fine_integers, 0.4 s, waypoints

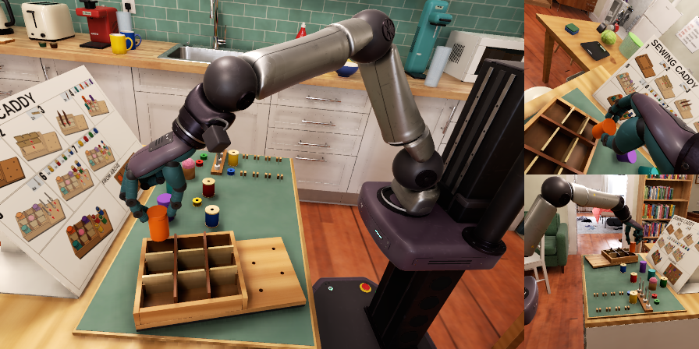R 652 213 981, 0 0 -100, 99 12 0, 26, tips 15 26 124, 24 67 126, 6 67 126, -10 42 56, -22 42 51. Base. Camera 551 626 1310, -13 -84 -52, -99 10 10
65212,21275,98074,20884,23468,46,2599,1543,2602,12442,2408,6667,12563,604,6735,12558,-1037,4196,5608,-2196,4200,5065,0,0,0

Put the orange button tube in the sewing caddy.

65178,22465,98060,20886,23465,39,1130,1587,4225,12038,2250,5829,12320,556,5932,12284,-1058,4217,5587,-2146,4157,5140,-19,-20,1
